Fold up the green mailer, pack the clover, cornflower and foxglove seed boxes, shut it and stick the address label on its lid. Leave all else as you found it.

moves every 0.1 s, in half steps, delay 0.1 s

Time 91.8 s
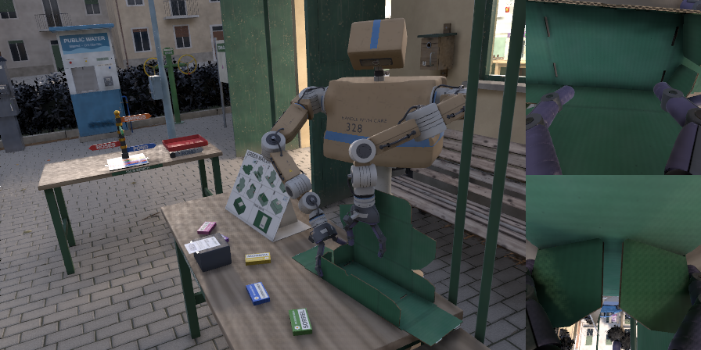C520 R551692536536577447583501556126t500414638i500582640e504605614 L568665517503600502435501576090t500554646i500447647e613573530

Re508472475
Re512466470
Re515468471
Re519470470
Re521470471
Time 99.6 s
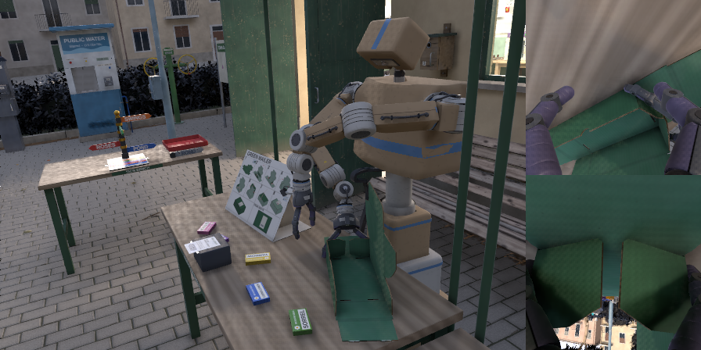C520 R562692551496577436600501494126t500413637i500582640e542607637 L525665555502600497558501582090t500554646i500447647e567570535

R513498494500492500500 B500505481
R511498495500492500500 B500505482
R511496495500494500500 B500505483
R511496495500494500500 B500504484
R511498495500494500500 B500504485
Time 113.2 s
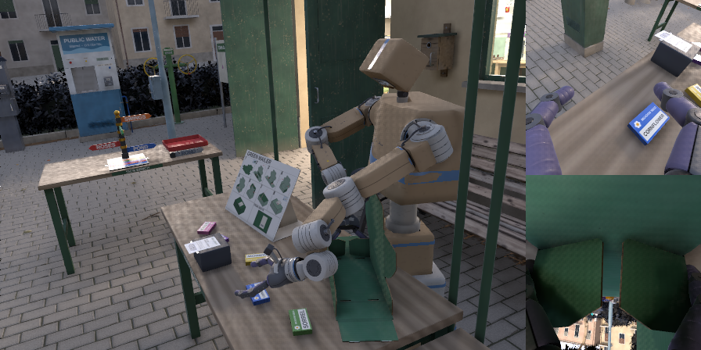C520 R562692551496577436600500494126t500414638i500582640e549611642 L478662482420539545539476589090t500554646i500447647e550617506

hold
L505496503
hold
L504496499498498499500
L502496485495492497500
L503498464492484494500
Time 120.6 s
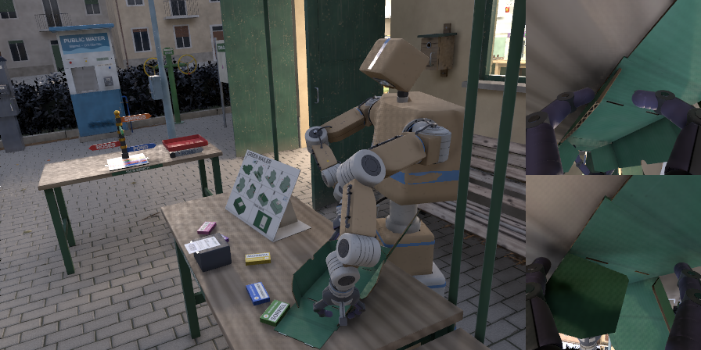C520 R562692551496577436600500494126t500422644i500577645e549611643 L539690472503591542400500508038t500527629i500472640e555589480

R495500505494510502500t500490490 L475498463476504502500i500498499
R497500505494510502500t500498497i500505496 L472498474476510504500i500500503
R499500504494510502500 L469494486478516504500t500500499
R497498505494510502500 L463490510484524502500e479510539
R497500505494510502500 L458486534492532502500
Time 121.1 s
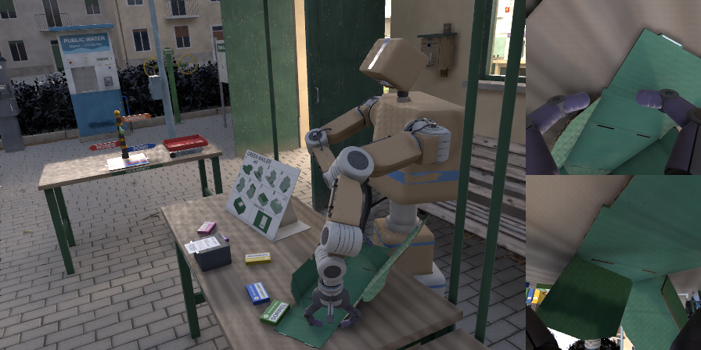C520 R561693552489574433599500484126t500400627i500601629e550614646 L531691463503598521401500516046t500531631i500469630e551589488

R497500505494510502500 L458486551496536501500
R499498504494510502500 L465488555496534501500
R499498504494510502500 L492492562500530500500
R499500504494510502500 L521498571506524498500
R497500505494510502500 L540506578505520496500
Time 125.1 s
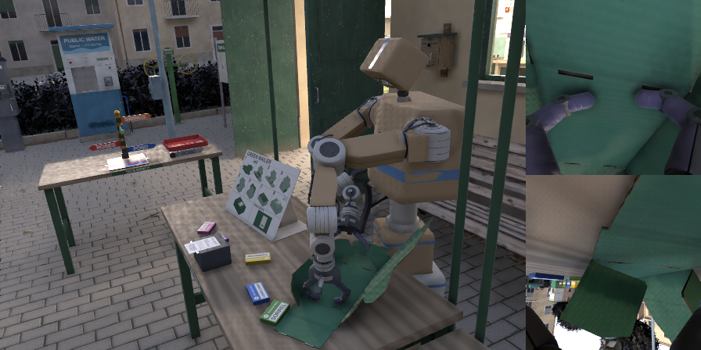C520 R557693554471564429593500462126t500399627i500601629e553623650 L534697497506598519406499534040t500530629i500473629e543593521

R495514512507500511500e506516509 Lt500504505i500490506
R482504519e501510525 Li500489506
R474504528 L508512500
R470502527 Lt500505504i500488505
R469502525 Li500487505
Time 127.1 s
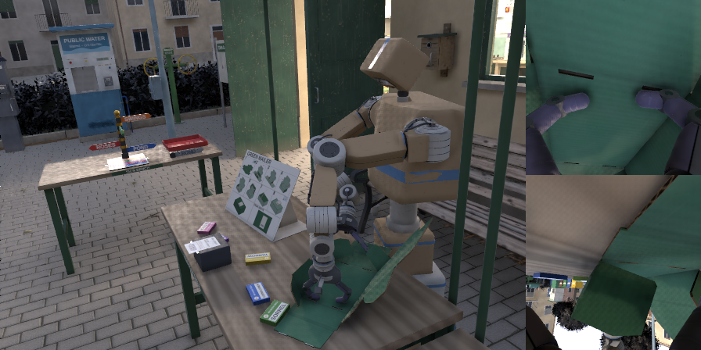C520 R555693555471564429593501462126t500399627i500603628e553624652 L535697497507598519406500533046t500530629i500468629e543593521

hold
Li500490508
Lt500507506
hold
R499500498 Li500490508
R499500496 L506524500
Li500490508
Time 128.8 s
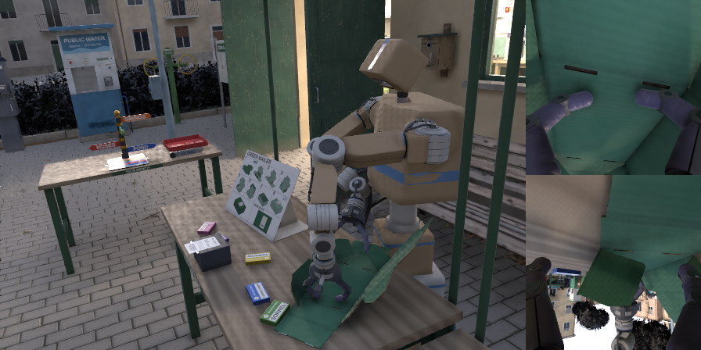C520 R560687560462564434587500450126t500423645i500580643e553625655 L535695497507598520406500533037t500528630i500474631e543590521

Rt500501500i500496502 Lt500504502i500493501
Rt500502501i500496502 Lt500506502
Rt500499500 Lt500507502
R500498500t500504502i500490504 Lt500503500
R491498488t500501501i500500501e500496492 Lt500501500
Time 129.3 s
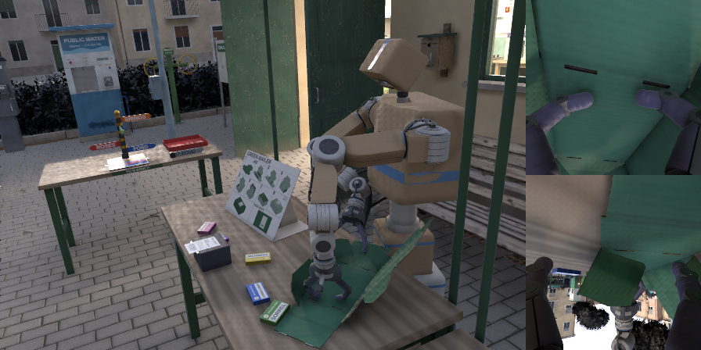C520 R560687560462564434587500450126t500424645i500574646e553625655 L535695497507598520406500533042t500530630i500471630e543590521

R482498478i500501500
R475498476
R472498483
R474498497
R474498509
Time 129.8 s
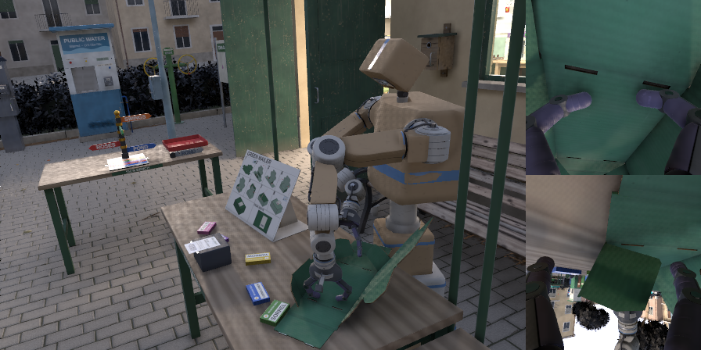C520 R554687555462564434587500450126t500425646i500573647e554625653 L535695497507598520405500533044t500531630i500470630e543590521

R473498516500498500500
R473496514500496500500
R473496514500496500500
R474498511500496500500
R475498513500496500500
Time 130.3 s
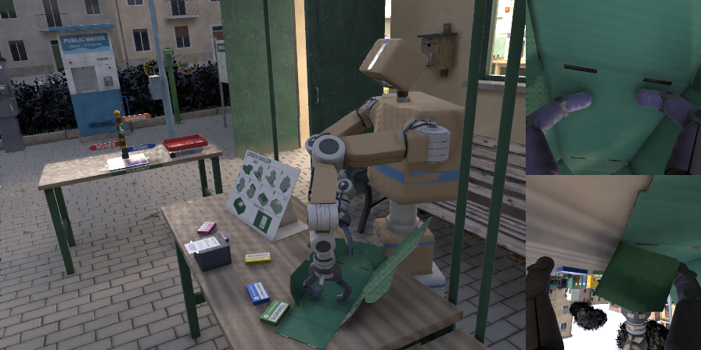C520 R546687558463564433588500452126t500425646i500574647e552622657 L535695497507598520406500533044t500531630i500470630e543590521

R472498512500496500500
R474498511500496500500
R475498513500494500500e492482510
R475498513i500499500
R478498510500496500500
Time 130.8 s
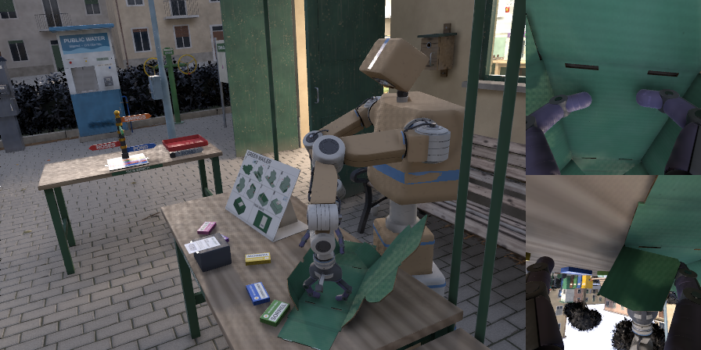C520 R539687560467564431590500456126t500425646i500574647e550619660 L535695497507598520406500533044t500531630i500470630e543590521

R500498506
R522498504
R535498515
R539500529
R539500537i500501500
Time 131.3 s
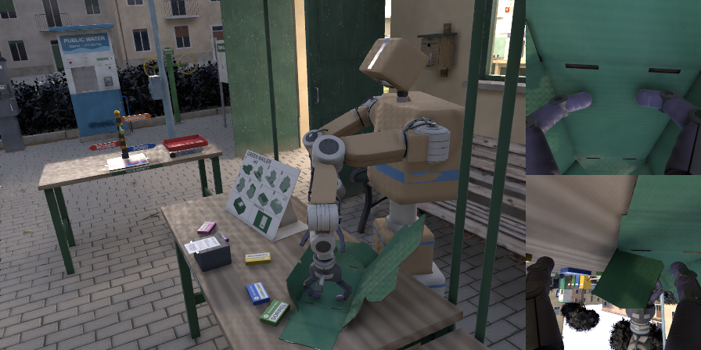C520 R541687563468565431590500457126t500425646i500573647e550619663 L535695497507598520406500533044t500531630i500470630e543590521

R535500536
R523500523
R511498509
hold
R501498502
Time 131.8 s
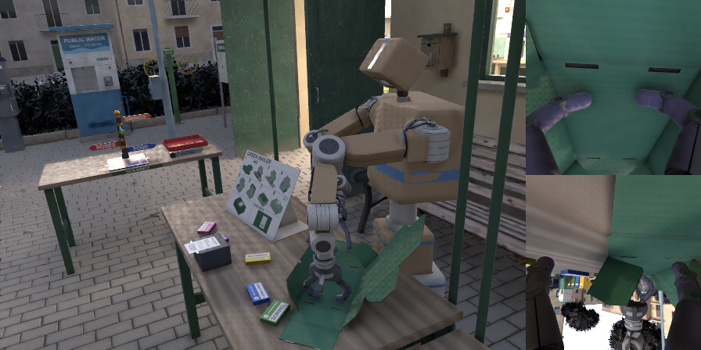C520 R547687569468565431590500457126t500425646i500575647e551620668 L535695497507598520406500533044t500531630i500470630e543590521

hold
hold
R503498503
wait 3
R520508476499498502500t500488493i500511493e501510473
R538520450499496502500t500477483i500524484
R545524438500496500500t500476481i500526483
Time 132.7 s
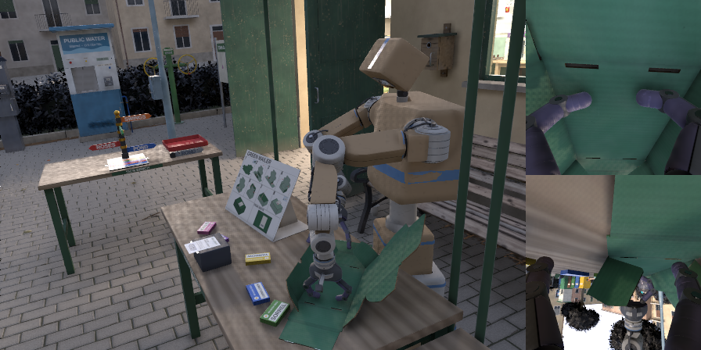C520 R547688569467564431590500457126t500425646i500575646e551621667 L535695497507598520406500533044t500531630i500470630e543590521

R542522443500496500500
R527514464
R513504488500498500500
hold
hold
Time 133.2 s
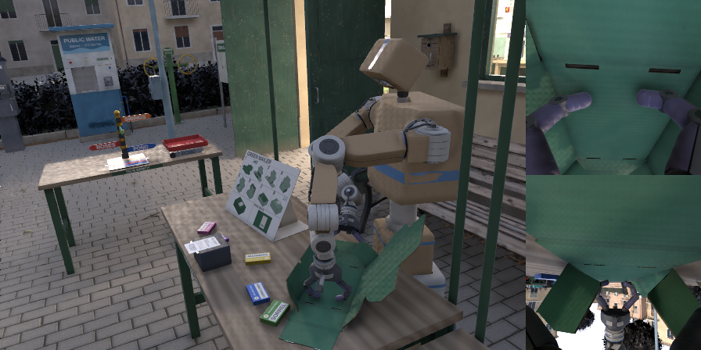C520 R556693556470564430592500461126t500399627i500602629e555627655 L535695497507598520406500533044t500531630i500470630e543590521

hold
hold
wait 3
R504498482504502499500 L495502497500506500500
R507500465507506496500 L485506492500514500500
R503500458507506496500 L485510490500516500500
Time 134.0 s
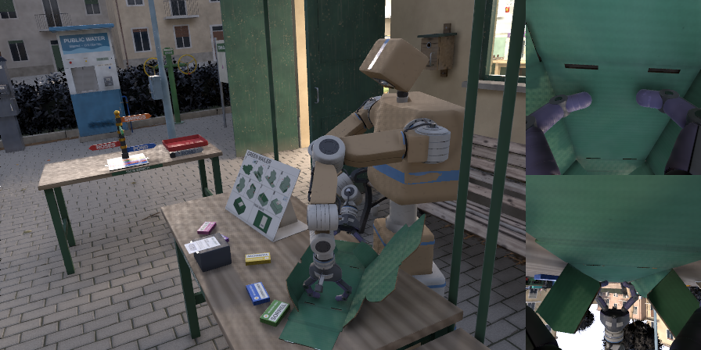C520 R556693556470565430592500461126t500399627i500602629e555627654 L535695497507598520406500533044t500531630i500470630e543591521

R496500464 L488512493500512500500
R491500467502502499500 L494514500
R487502468e508494467 L498518501499502502500
R485500467 L500518500t500502502i500500502
R485500469 Lt500503503i500500503
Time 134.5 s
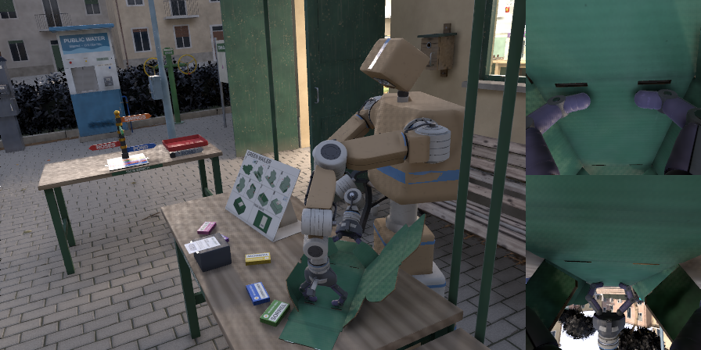C520 R556694545469568434591500458126t500399627i500602629e558628644 L532697495510598519409501542043t500529628i500469628e543593518

R490500480 Li500501504
Lt500504504i500501505
hold
Lt500504505i500500506
Rt500500501i500496503 Lt500504505
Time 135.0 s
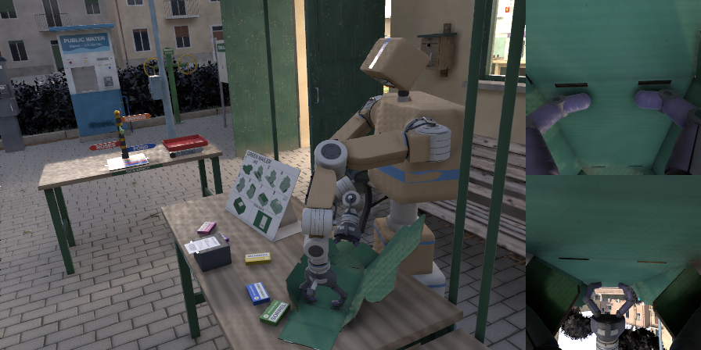C520 R554695541470568433591500459126t500399627i500603628e559628640 L532697495509598518409500543044t500529628i500469628e543593518

R496496495t500504503i500494505 Lt500505505i500500506
R496494495t500508506i500488509 Lt500505505i500500506
R496492493t500512508i500483512
Rt500509507 Lt500506505i500499506
R495494491t500508505i500483511 Lt500506505i500499506
R494494491t500506504i500484510
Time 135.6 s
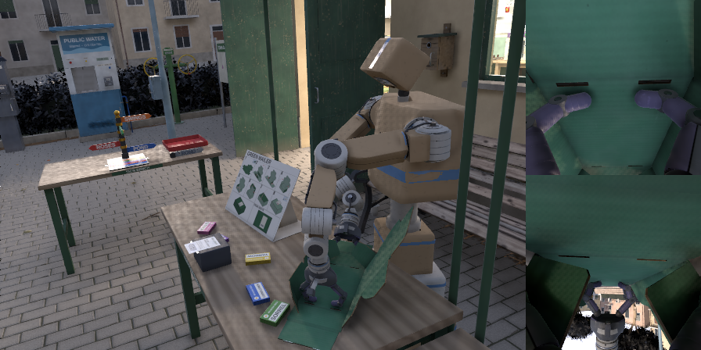C520 R554694541470568433591500459126t500406632i500598632e559628640 L532697494509598518410500543043t500530629i500470629e543593518

R494494491t500506504i500486508 Lt500506505i500498506
R494492491t500506504 Lt500507505
R495492491t500506504i500487507
R495492489t500507504i500487506 Li500497506
Rt500510506i500484507
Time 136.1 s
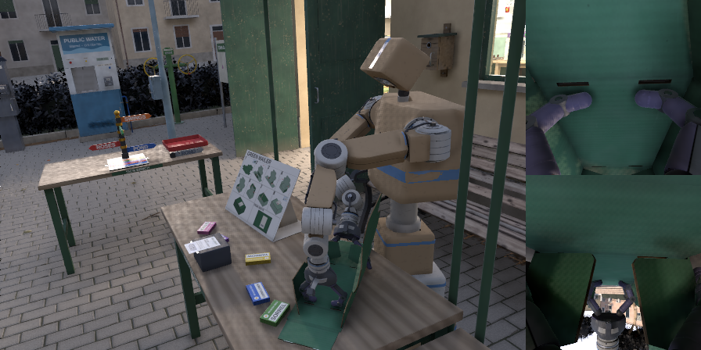C520 R553693541470568433591500458126t500410634i500591636e559627640 L532697494509598518409501542043t500530630i500470630e543593518

R495492491 Lt500508505
R497492490 Li500496506
R497492488t500507504i500490505
hold
Li500495506
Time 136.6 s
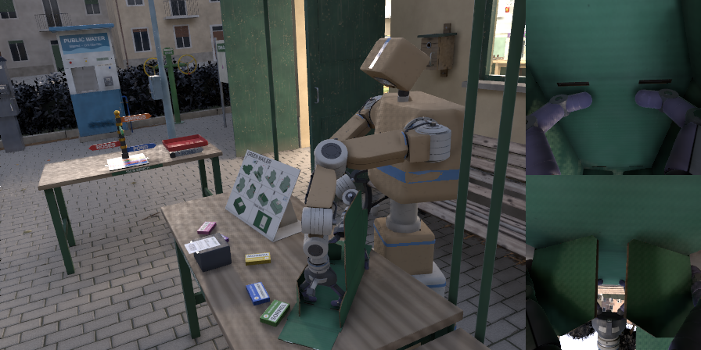C520 R553693540469568434591500458126t500414637i500584639e559627640 L532697494509598518409501542043t500530630i500471630e543593518

Lt500508506
Lt500509506
L502518506i500494507
L504500505i500494506
L502482501
L496472478i500494504
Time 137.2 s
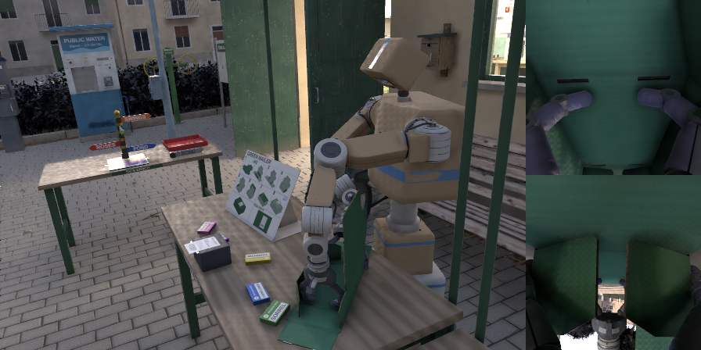C520 R553692539469568434591500458126t500415638i500584639e559627639 L531696494509598518409500542049t500535633i500469634e543592518

Rt500507504i500489505 L486464450t500501500i500497501
L482466432t500494496i500499499
L476474426498500501500t500494496i500500498
L471478423t500495497i500501497
Rt500508504i500488505 L467482426496500501500t500496497i500502496
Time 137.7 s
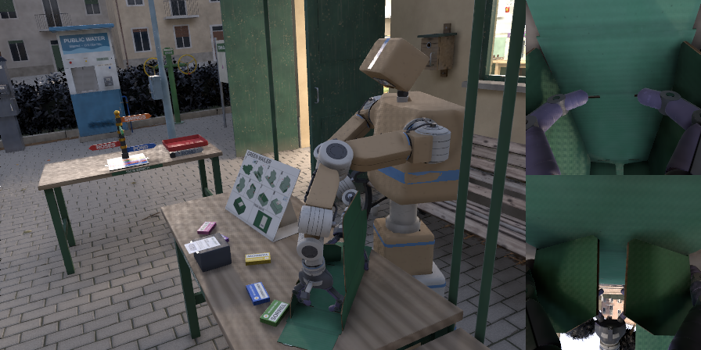C520 R553692538469568434591500458126t500415638i500583639e559627639 L526689479509598518410500543050t500532632i500465635e544590506

L467482426t500498499i500503497
L469482432497500503500t500500501i500503497
L480484456
L494490485t500501500i500501499
L501494502499500502500
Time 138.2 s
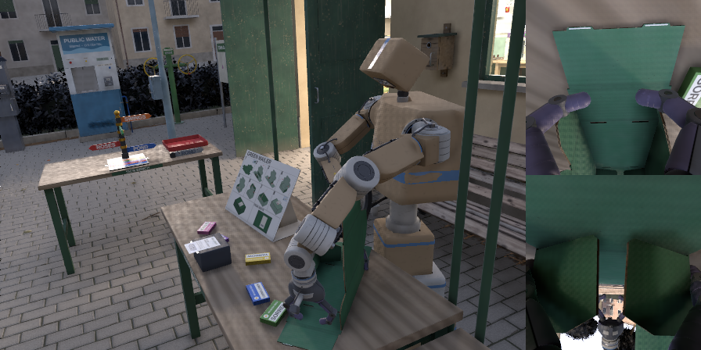C520 R552692538469568434591500458126t500415638i500583639e559627639 L519686463509598517409501542045t500531632i500469631e554595483

hold
Lt500500499
L505498505
hold
R504498505500498500500 L512498505500498500500
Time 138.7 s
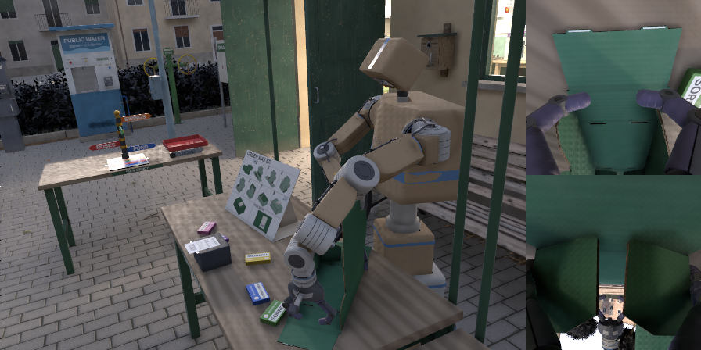C520 R552692539469568434591500458126t500415638i500583639e559627639 L518686463508598516409500542045t500531630i500469630e554595483

R506498509500494500500 L526496505500494500500
R513498517500488500500 L548496508500488500500
R518498526500480500500 L573494509500482500500
R521498532500474500500 L592494510500476500500e479476551
R524498535500470500500 L606494510498470501500e481476538
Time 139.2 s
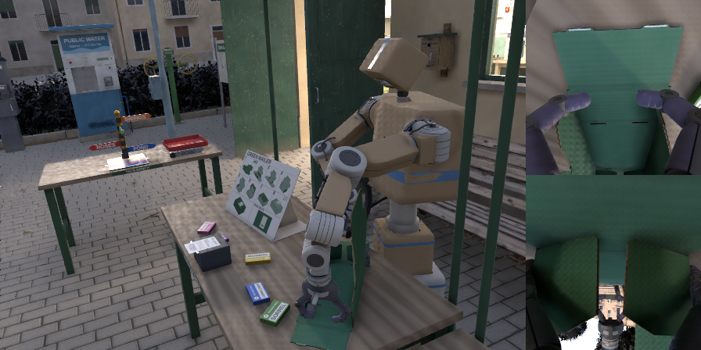C520 R555692542476568431595500468126t500415638i500583639e557626643 L529686464506598517406500533045t500531630i500469630e549591492

R523498533500470500500 L611498513499470498500e493478521
R521498530500472500500 L606498515501472498500e500488506
R516498522500476500500 L588498518501478498500e498494499
R512498515500484500500 L559498513499486498500
R507498511500490500500 L536496509499490498500
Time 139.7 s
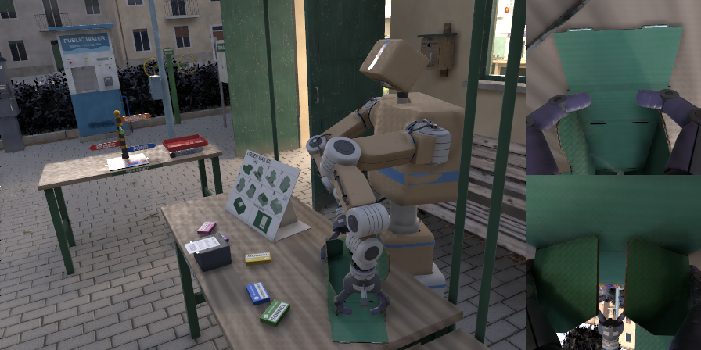C520 R560692549492568427599500489126t500415638i500583639e552622651 L552686467501598517401499511045t500531630i500469630e547586498

L518498505
R503498503
hold
hold
L461508511518500499500
L421520522534502497500
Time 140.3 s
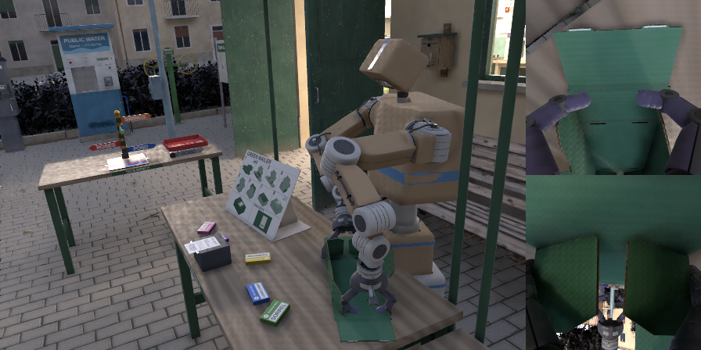C520 R561692550495568427600500493126t500415638i500583639e552621652 L557686468501598517400500507045t500531630i500469630e547586498

L413526530539502498500
L431522537531500498500
L464518551516500500500
L496514561
L533506545
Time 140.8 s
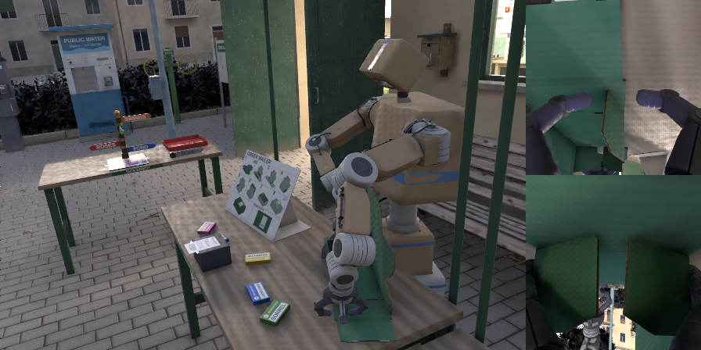C520 R561692550495568427600500493126t500415638i500583639e552621652 L540692476505591542400501508045t500531630i500469630e552593485

L558500524501500502500
Ri500487506 L569498517e496494509
R502498499 L568498523e497488503
L561496539e492488515
L552498554
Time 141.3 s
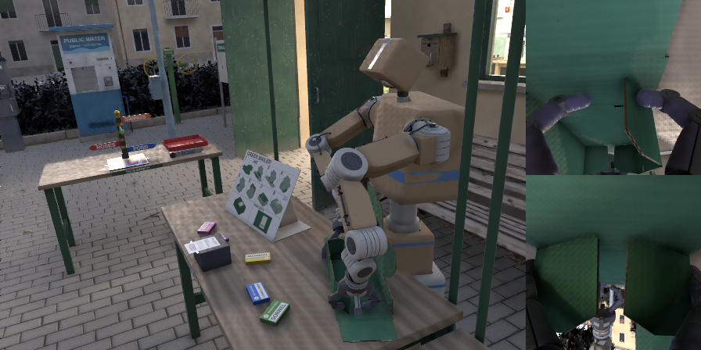C520 R561692550495568427600500494126t500415639i500584639e552621652 L552693484503591542400500508046t500532630i500469630e549591492

L538498564
L525496562t500498500
L493492521
L468488474t500498500
Rt500506503i500485507 L474488426500500500500
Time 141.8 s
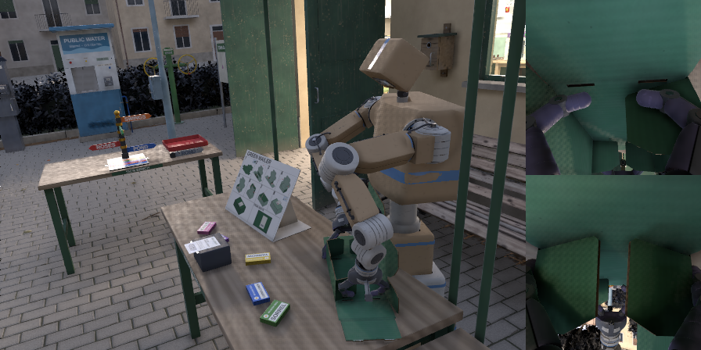C520 R561692551496568427600501495126t500416639i500585639e552621652 L559693496503591542400500508045t500531630i500470630e546590500

L503490404t500501500
L537490399t500501500e544502409
L561490411e549496412
L575494448
L573498493
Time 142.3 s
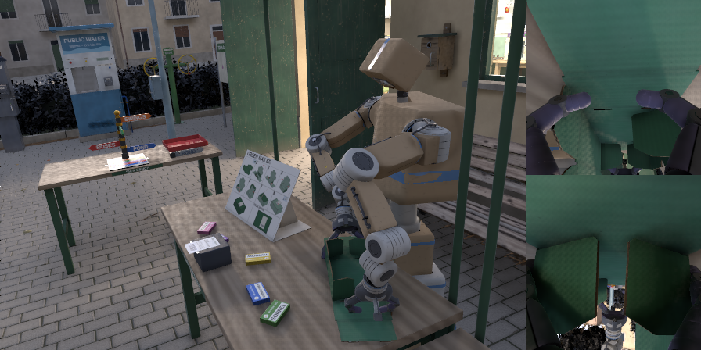C520 R561692550495568427600500494126t500415638i500584639e552621652 L563691473504590543400500508045t500531630i500469630e555590481

L548506532
L517510555
L481508551
L451502532
L439498527
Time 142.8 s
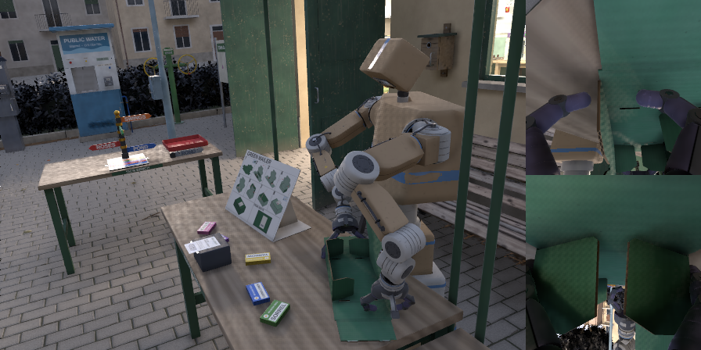C520 R561692550495568427600500494126t500415638i500583640e552621652 L572693479503591542400500508045t500531630i500469630e553592484

L439498533
L449496547
L458496559i500502500
L475496567
L487496566i500503500
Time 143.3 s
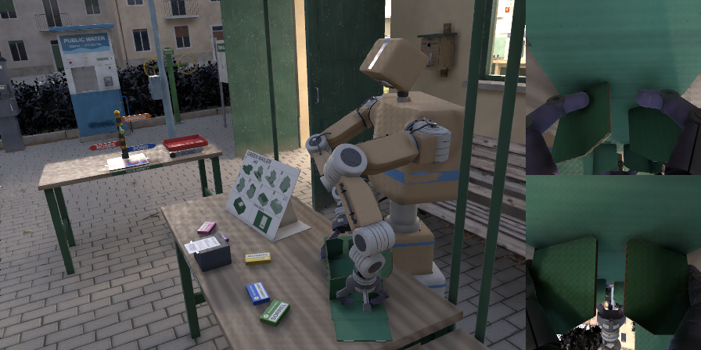C520 R561692550495568427600500493126t500413638i500582640e552621652 L557693487504591542400501508047t500531630i500468630e548589494

Ri500489505 L509492525
L528488472i500503500
L518490429
L497492412i500500501e531502425
L491494438i500499500
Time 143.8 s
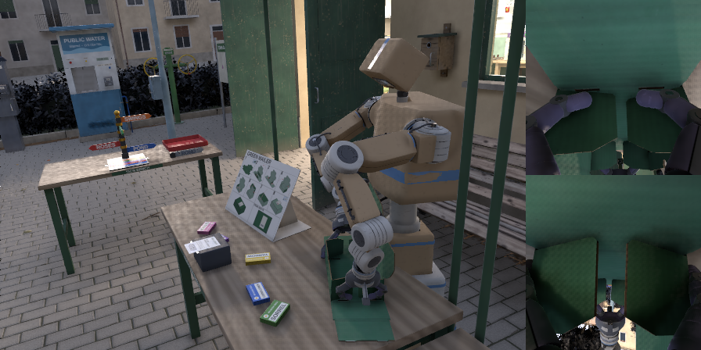C520 R561692550495568427600500493126t500413638i500583640e552621651 L557692489503590543400500508044t500531630i500471630e548588494

L498496478
hold
hold
Rt500509505i500488505 L497488488494530510500
L493480473491562521500
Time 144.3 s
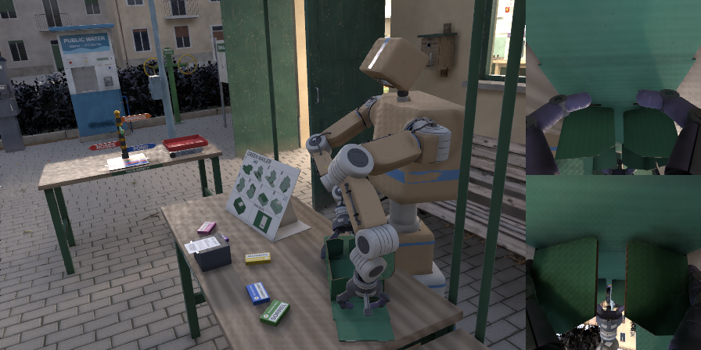C520 R561692550495568427600500493126t500414638i500583640e552621652 L556692481504590543400500508045t500531630i500470631e551588487

L491474467490578524500
L492474469490580524500
L492474471490578524500e491484519
L492476471490576524500e494480516
L494476469490578525500
